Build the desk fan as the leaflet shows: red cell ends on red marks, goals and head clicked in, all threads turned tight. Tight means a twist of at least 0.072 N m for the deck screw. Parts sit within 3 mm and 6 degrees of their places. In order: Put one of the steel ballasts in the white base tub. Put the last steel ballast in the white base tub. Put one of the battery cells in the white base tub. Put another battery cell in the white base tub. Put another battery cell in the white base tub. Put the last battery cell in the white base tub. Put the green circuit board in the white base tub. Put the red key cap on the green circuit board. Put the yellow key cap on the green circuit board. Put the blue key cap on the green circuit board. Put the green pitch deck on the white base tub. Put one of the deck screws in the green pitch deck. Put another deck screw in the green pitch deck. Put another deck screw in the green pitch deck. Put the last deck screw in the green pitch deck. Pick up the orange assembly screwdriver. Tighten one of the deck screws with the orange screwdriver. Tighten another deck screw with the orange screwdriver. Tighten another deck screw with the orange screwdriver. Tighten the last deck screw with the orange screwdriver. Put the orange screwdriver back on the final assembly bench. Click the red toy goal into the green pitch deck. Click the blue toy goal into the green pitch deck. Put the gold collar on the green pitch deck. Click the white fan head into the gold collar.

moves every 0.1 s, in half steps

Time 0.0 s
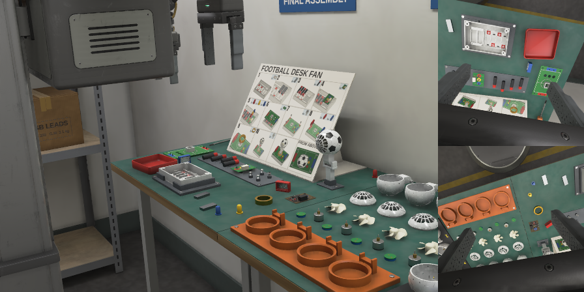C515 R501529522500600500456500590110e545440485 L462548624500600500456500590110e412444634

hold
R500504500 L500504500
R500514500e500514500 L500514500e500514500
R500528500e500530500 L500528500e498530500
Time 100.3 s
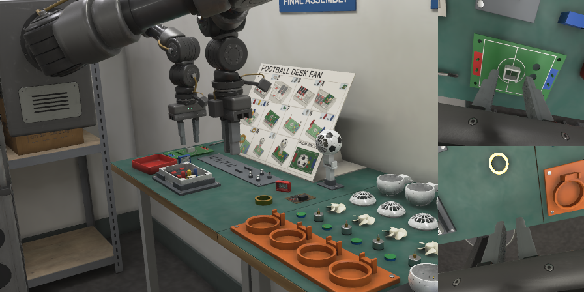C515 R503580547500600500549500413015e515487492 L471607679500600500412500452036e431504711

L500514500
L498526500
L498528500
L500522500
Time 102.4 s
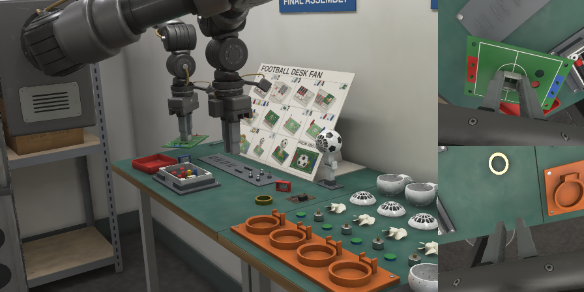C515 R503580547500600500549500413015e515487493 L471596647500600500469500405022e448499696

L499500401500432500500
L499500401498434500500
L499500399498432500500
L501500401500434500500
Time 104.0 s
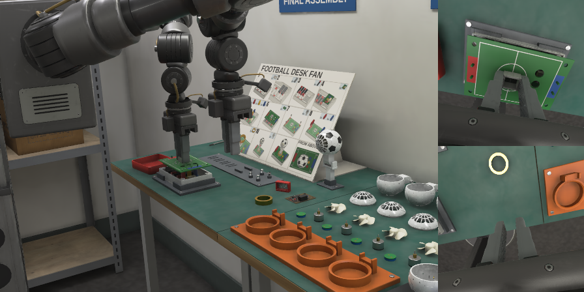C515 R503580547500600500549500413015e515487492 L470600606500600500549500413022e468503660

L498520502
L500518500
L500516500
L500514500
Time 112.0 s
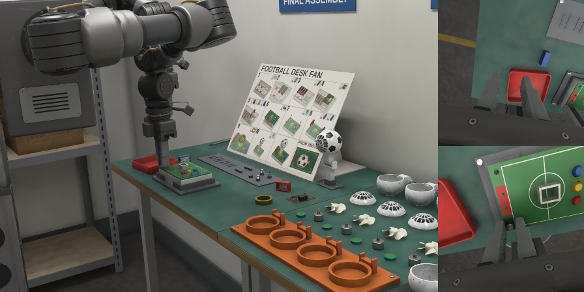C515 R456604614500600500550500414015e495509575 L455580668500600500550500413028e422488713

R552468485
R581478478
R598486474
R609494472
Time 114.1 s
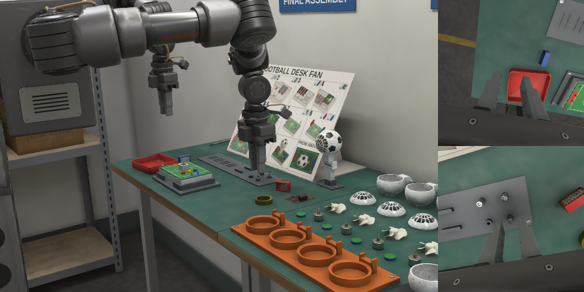C515 R519607596500600500550500413021e515508543 L455580668500600500550500413028e422488713

R500520502
R500516500
R498512500
R498506500500500500479
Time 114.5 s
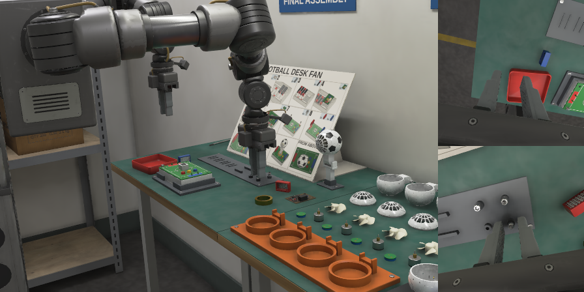C515 R519611597500600500549500413021e515511544 L455580668500600500550500413028e422488713

hold
hold
hold
hold
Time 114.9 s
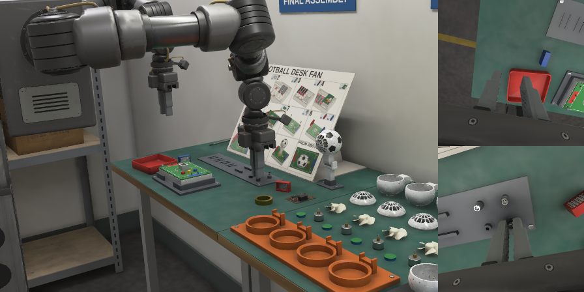C515 R519611597500600500550500413008e515511544 L455580668500600500550500413028e422488713

hold
R500498498
R500486500
R498472500
R488452498
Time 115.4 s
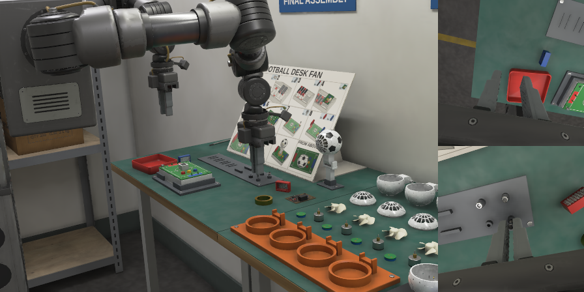C515 R519608597500600500549500413008e515509543 L455580668500600500550500413028e422488713

R471438492
R435438486
R400452481e499462490
R376474476e498476500
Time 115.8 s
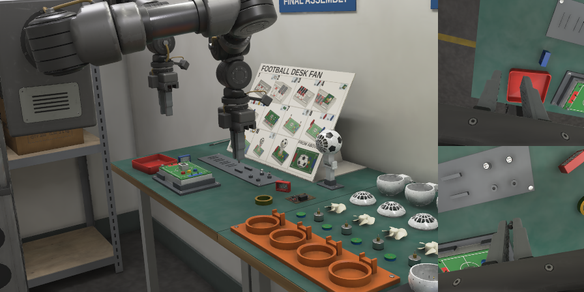C515 R504596594501600500549500413008e515501540 L455580668500600500550500413028e422488713

R372488473
R372500475 L500500500
R380506476
R396510480
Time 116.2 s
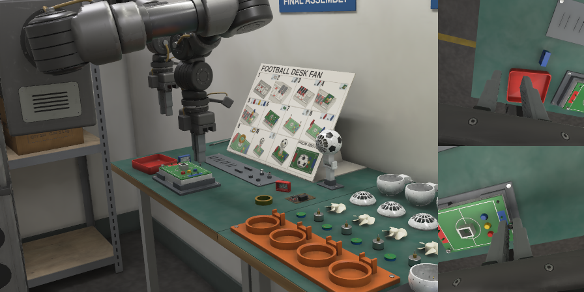C515 R480596589500600500549500413008e514501545 L455580668500600500550500413028e422488713

R419514484
R451518490
R476522495
R494516499
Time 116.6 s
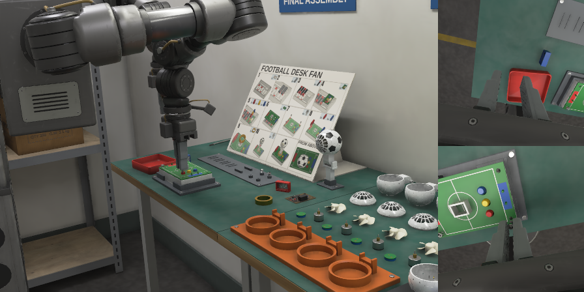C515 R471600587500600500549500413008e512505551 L455580668500600500550500413028e422488713

hold
hold
hold
R498506500e500498502
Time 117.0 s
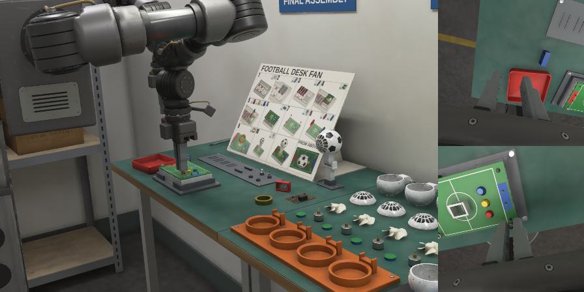C515 R471600587500600500549500413008e511506551 L455580668500600500550500413028e422488713

R500514500502498500500
R500518500
R500516500
R500514500
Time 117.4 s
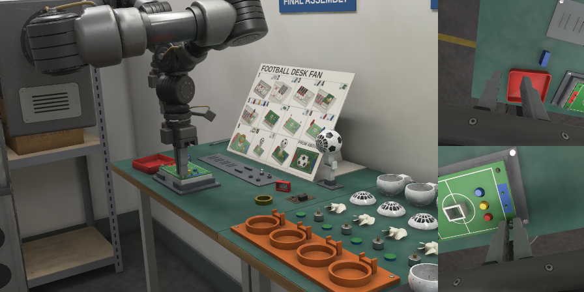C515 R471604587500600501550501414008e512508551 L455580668500600500550500413028e422488713

R500512500
R500508500
hold
hold
R500500500500500498510
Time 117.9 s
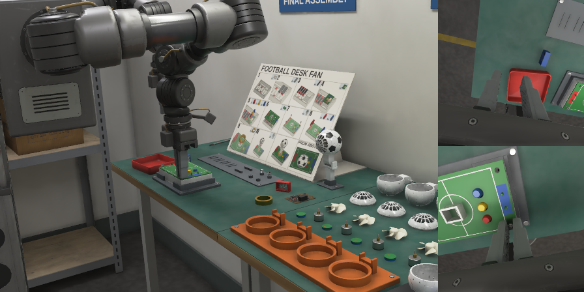C515 R471605587500600501550501414008e512509551 L455580668500600500550500413028e422488713

R500500500500500498507
hold
hold
R500498500
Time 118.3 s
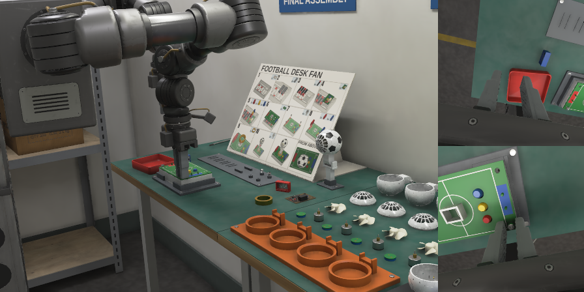C515 R471605587500600501550500414015e511509552 L455580668500600500550500413028e422488713

R502486500
R510474503500500500506
R538468515
R571472529
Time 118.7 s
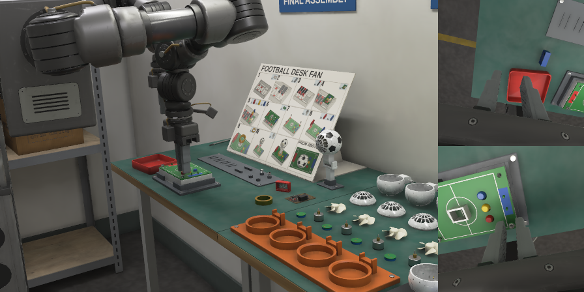C515 R473601589501600501550500414019e512505550 L455580668500600500550500413028e422488713

R600482541
R619490548e507484481
R623496550e501490496
R624500552500502500500e494494511
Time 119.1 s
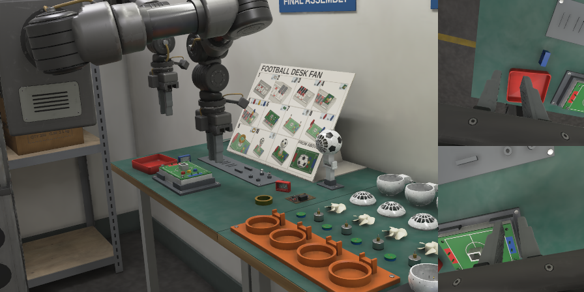C515 R496598598500600500550500414021e513502546 L455580668500600500550500413028e422487713

R619508550
R611512547
R592524538
R567534527
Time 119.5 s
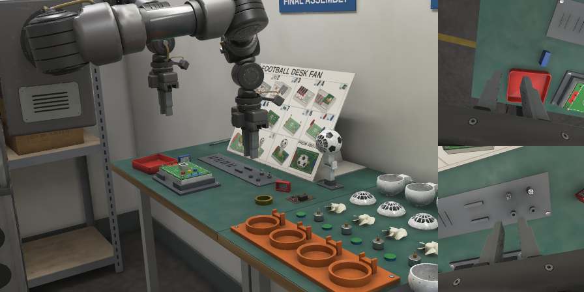C515 R518601607499600500549500413021e511504552 L455580668500600500550500413028e422488713

R536536517
R513530508
R502518502
hold
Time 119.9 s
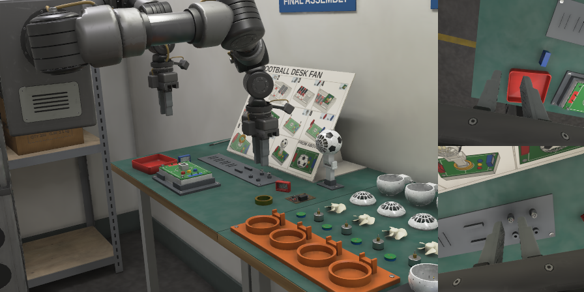C515 R523607609500600500550500413021e510509555 L455580668500600500550500413028e422488713

hold
hold
R498510500
R498520500
R500522500
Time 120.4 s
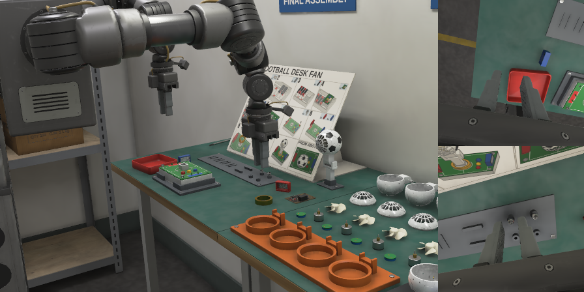C515 R522609609500600500549500413021e510511555 L455580668500600500550500413028e422488713

R502516502
R500510500
R498506500500500500479
hold
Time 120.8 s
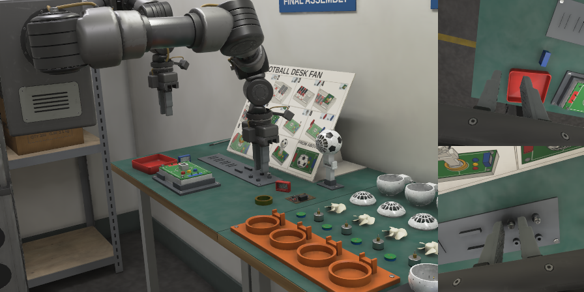C515 R523611609500600500549500413021e509513556 L455580668500600500550500413028e422488713

hold
hold
hold
hold
R500498500
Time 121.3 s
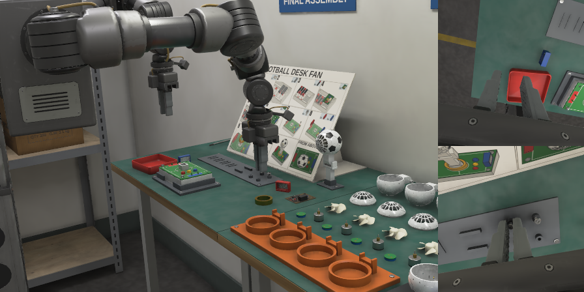C515 R523611609500600500549500413008e509513556 L455580668500600500550500413028e422488713

R500486500
R498470500
R486448502
R464434510
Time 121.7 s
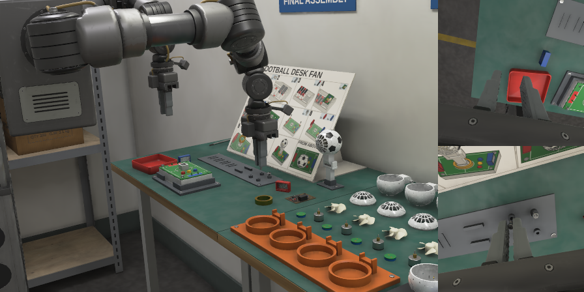C515 R522607609500600500549500413008e510509555 L455580668500600500550500413028e422488713

R425438519
R391454528
R373476534e477484537
R366490535e469494550
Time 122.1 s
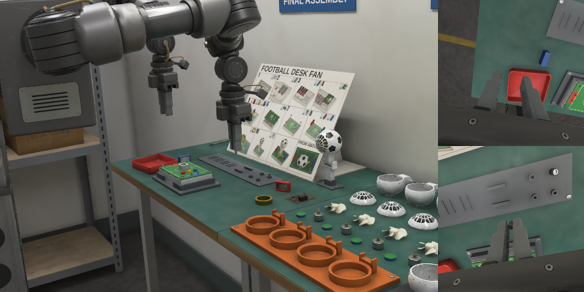C515 R503596614501600500549500413008e507502558 L455580668500600500550500413028e422488713

R369500533e465502556
R373504532
R392510526
R414514523
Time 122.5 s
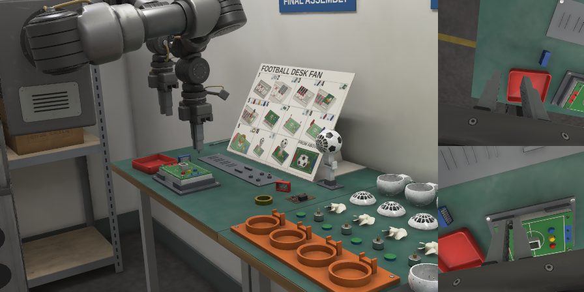C515 R478597621500600500549500413008e500504569 L455580668500600500550500413028e422488713

R448520513
R475522507
R494516501
R500506500500498500500
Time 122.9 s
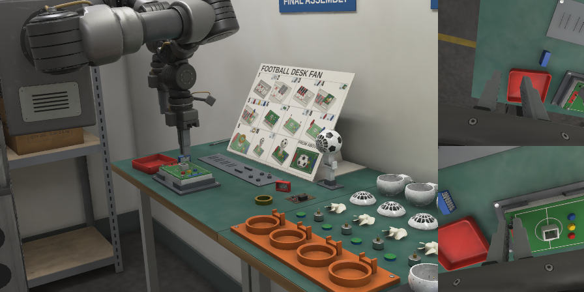C515 R471600623500600500549500413008e497507574 L455580668500600500550500413028e422488713

hold
hold
R500506500
R502514498
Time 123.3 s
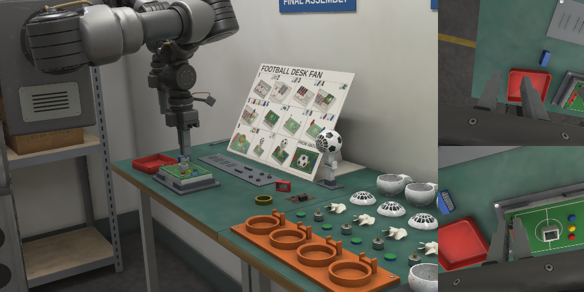C515 R471601623500600500550500413008e497507574 L455580668500600500550500413028e422488713

R500518498
R500516500
R500514500
R500512500
